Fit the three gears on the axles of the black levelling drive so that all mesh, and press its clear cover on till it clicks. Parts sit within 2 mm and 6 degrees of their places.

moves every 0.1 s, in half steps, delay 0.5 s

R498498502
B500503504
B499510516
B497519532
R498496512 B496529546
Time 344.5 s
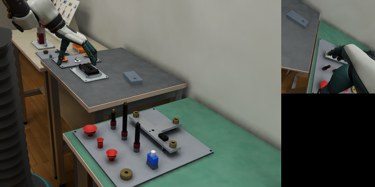C526 R446597505500600500596500528096t515488623i521606624m504606625r487607622l472604602e405500435

B495537558
B494541565
B493543570
B493543570
B494541567
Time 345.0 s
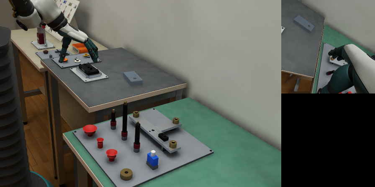C526 R445597516500600501594500534096t515488623i521606624m504606625r487607622l472604602e408500442

B495536559
B495530548
B497522535
B499512519
hold
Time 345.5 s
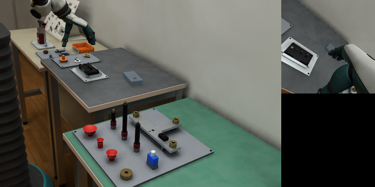C526 R435597565500600500582500557096t515488623i521606624m504606625r487607622l472604602e417500481

hold
hold
hold
hold
hold
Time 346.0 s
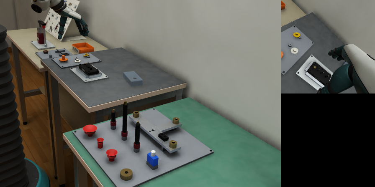C526 R424597589500600500574500567096t515488623i521606624m504606625r487607622l472604602e418501506

hold
hold
hold
Rm500499500
Ri498500500m500485500r500492501l500499501
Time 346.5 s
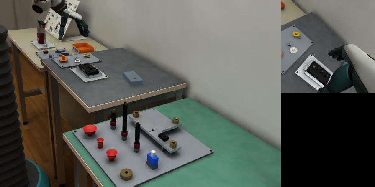C526 R425597588500600500574500567096t515488623i521606624m504606625r487607622l472604602e418500507

Ri496500500m500453485r500462496l502480507
Ri495500500m501444465r502437471l505448499
Rm502456453r502445450l507437472
Ri498500500m502481463r502472451l505457453
Rr501494471l502484460
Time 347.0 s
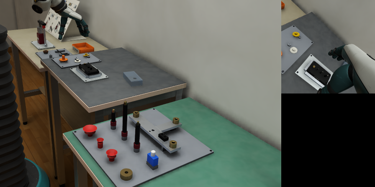C526 R425597588500600500574500567096t515488623i521606624m504606625r487607622l472604602e418500507

Rl500500483
Rr500501497l501500497
R512500496502502502500t500511501i499489501m500500499r500501498l501501497
R538504485506504504500
R555506472510504506500t500513501i500487501
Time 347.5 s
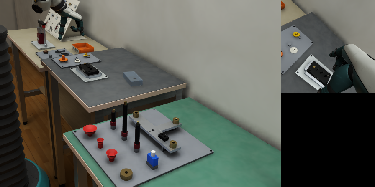C526 R425597588500600500574500567071t515488623i516604624m506544578r489540572l479538571e418500507

R555506466514504506500t500510497i500487490
R541506469516502506500t500511491i500487486
R529508475516502506500t501513483i501489483
R520510483516500504500t500510485i501492490
R508512496518498503500t500505491i501497496
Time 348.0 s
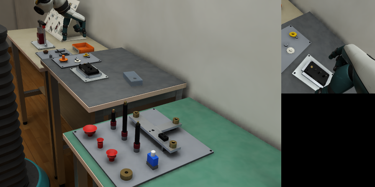C526 R430598586498600503575500566056t515498624i515595625m506544574r490541566l479539560e418504501

R502516506518498503500t500504496i501497499e443644476
R500520512516498504500t500501500i500498499e450628495
R501522518514496504500t500508499i501491498m500500498r500500498l500500498e448632517
R497524528512494504500t500502499i500498499m500500499r500499500l500500499e447642540
R495526538512492506500i500502501m500500501r500500501e452634559
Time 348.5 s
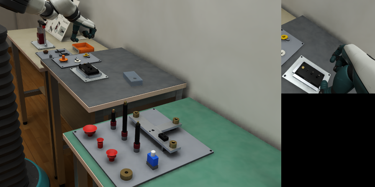C526 R440600579492598518576494564029t516515608i516576608m506544574r490541566l479539560e408536478

R493534548510490508500t500498500l500500501
R492540558508486508500m500500501r500500501
R490548570506482508500
R486554580504480510500
R482562585502478512500
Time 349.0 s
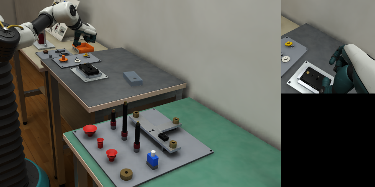C526 R439606583487594531574488566021t516521606i517571606m506544573r490540565l479539559e393573479

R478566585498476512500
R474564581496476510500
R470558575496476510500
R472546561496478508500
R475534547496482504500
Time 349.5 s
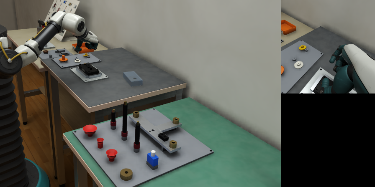C526 R436618601474590534564490576025t516519607i517575608m506544574r490540566l478539560e381603508

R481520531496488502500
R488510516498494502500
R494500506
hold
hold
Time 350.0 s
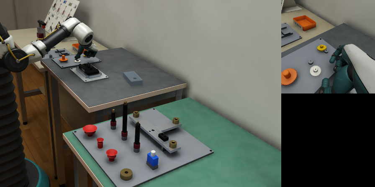C526 R429634619459588524547498588025t516519607i517575608m506544574r490540566l478539560e375611539

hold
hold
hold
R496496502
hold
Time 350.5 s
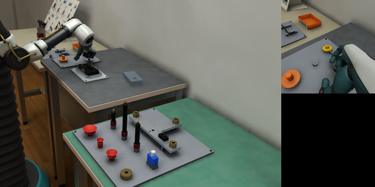C526 R427636622457588522543499590025t516519607i517575608m506544574r490540566l478539560e375610545

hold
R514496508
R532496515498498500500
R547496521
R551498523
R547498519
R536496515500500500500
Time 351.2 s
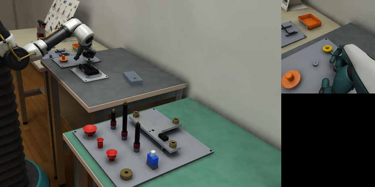C526 R427636623457588522544499590025t516519607i517575608m506544574r490540566l478539560e374610545

R516496508
R502496504
hold
hold
R488508506
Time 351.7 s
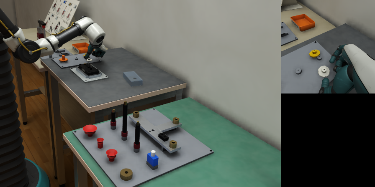C526 R439636628456588520543500590025t516519607i517575608m506544574r490540566l478539560e384605552

R478518511500502500500
R476522511
R482516509
R488512504
R494508502
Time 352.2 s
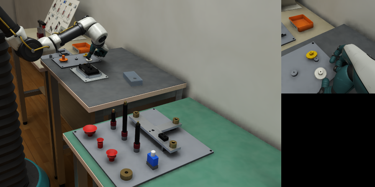C526 R441636629456588521543500590025t516519607i517575608m506544574r490540566l478539560e386603553

R498502500
hold
hold
hold
Rt501505500i500495500
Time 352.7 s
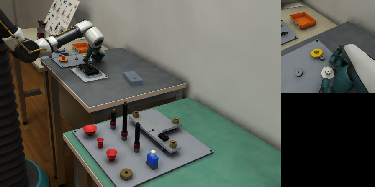C526 R437642631456588521543500590025t516519607i517575608m506544574r490540566l478539560e382605555

hold
Rt501504500i501495500
Ri501495500
Ri501495500
Rt500502500i500495500
Rt500503500i500495500
Rt500504500i500495500
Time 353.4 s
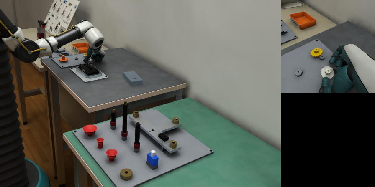C526 R437642631456588521543500590020t517522607i517571608m506544574r490540566l478539560e382605555

Rt500500499i500499499
Rt500503498i501497498m500500499r500500499l501500499
Rt500505498i501495497m500500497r500500497l501500497
Rt500506498i501494497
Rt500506498i501492497m500500497r500500497
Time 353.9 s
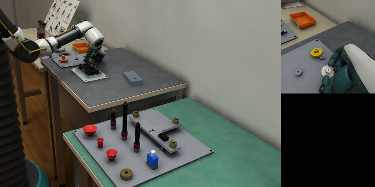C526 R437642631456588521543500590014t517525607i517565608m506543574r490540566l478539560e382605555

Rm500500497r500500497l501500497
Rt500506497m500500497
Rm500500497r500500497
Rm500500497r500500497l500500498
R498490500
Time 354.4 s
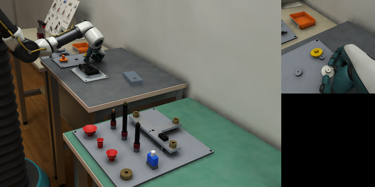C526 R437642631456588521543500590013t517526607i518565608m506544572r490540564l479539558e382605555

R498478500m500500497r500501497l500500498
R498458488
R499438466
R500438438m500501498r500501499l500501499
R503454410
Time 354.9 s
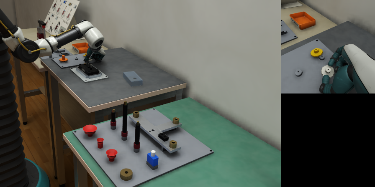C526 R437642631456588521543500590013t518526607i517565608m506544567r490540560l479539554e382605555

R505474394
R505486390r499501499l500501499
R503490398
R501490412
R500496440r500502499l500501500
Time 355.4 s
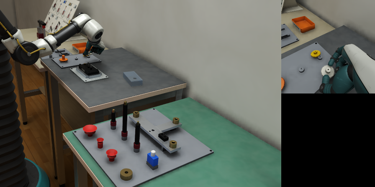C526 R437630622457588521544500590014t518526607i517565609m506544564r490541557l479540552e384606548

R499510470
R500514490
R500508498
hold
hold
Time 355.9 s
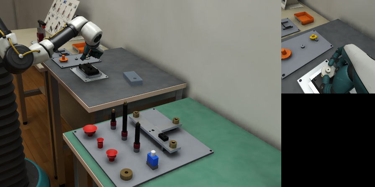C526 R439627595457588521543500590014t518526607i517565609m506545563r490542556l478541551e390601515

hold
R498500502500504500500
R498504502500510500500
R496506502502512498500
R498508500
R498508500500502500500
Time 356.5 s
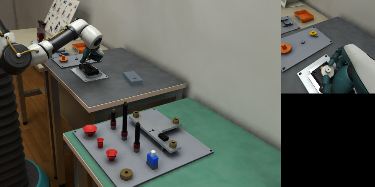C526 R439630593456587521543500590014t518526607i517565609m506545563r490543555l478542551e390599509

R498508502
R498510502
R498508502
R498506502
R498506500
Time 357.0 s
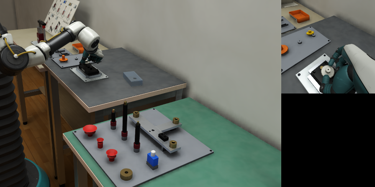C526 R439632593458588525549499587014t518526607i517566609m506545563r490543556l478542551e388600508

R498506500
R498502502
hold
hold
Rt498505498i502491496
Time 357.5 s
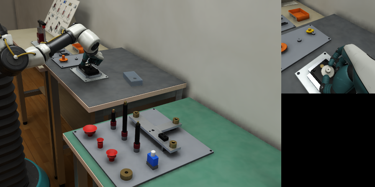C526 R439634593458587524549499587014t518526607i517566609m506545563r490543556l478542551e387601509

Rt498504498i501493497
Rt499501499i500498499
R498496500t500499500i499501500
Rt500496500i499503500
R498492502t500495500i499505500
R498484502t500497500i499505500m500499503r500498502l500499502
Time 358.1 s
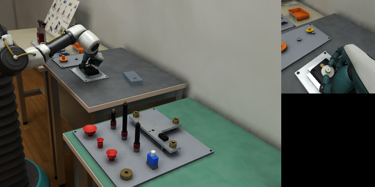C526 R439635593458587524549499587014t518526607i517565609m506545563r490543556l478542551e387601509

R498474506i500503499m500500506r500499504l500499503
R497470528496494500500t500501499m500500506r500498507l501498506
R496472556492486500500m500500506l501499503
R494482584490482500500m500499505r500500504l501498504
R495492600488480500500m500499504r500500502l501499503
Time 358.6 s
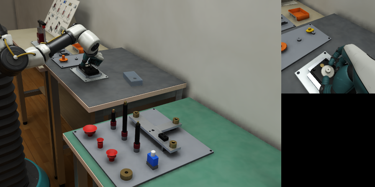C526 R439635593458587524549499587018t517523607i517568609m506545563r490543556l478542551e387601509

R493498606488478500500m500500503r500500502
R491498604488478500500r500500502l500500502
R491498600488480500500r500500502
R489498600488480498500r500499501
R489498598490480496500r500499501
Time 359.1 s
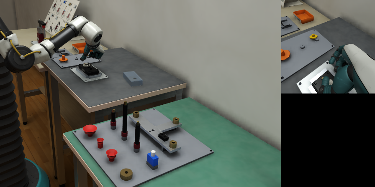C526 R439629602456588517542503591020t517523606i517571608m506544571r490541563l478540556e389604525

R489498594490480496500
R490502578492484496500
R488506558494488496500
R487512528496494498500
R488512508
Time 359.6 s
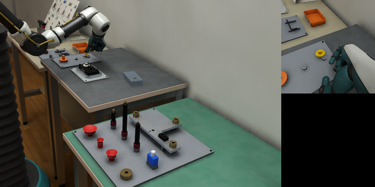C526 R437630629454589499524514596020t517523606i517571608m506544574r490541566l478539560e390598563

R490508498
hold
R498498500
hold
hold
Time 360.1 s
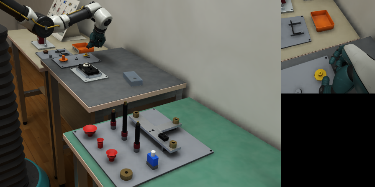C526 R434632647456589486511520597020t517523606i517571608m506544574r490540566l478539560e391585582

R488510500t500504500i500496500
R480522499t500502500i500497499m500500499
R478526497498500500500t500504500i500496500m500499500
R484520496t500501500m500500499
R490516498t500502500m500500501
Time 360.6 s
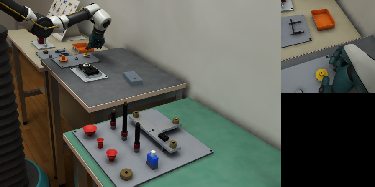C526 R433633647456589486511520597020t517523606i517571608m506544574r490540566l478539560e390586582

R496508498t500500499i500498500m500501500
R498502500t500499500i500499500m500500501
Rt500500501i500501500
Rt500500501i500501500
hold
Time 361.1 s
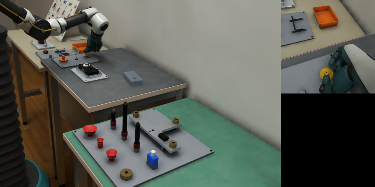C526 R430638646456589486511521597014t517526606i517567608m506543574r490540566l478539560e388588581

hold
hold
Rt500505500i500495500
hold
Ri501495500
Ri501495500
